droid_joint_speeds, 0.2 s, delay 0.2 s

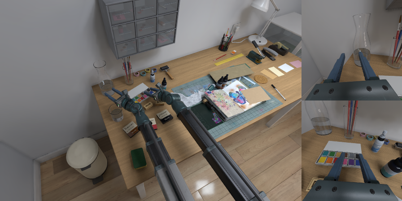R joints -46 195 199 27 -30 149, 712 582 51, 44 78 -45, 87 -49 1, 44. L joints 42 90 81 -76 -26 -103, 562 775 131, 37 92 -11, 93 -38 -1, 44. Torso joints 420. Camera 38 325 845, 59 21 -78, 33 -94 -1

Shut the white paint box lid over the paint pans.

[0.00, 0.000, 0.000, 0.00, 0.00, 0.00, 0.45, -0.09, 0.004, 0.004, 0.90, -0.19, -0.84, 0.45, 0.000]
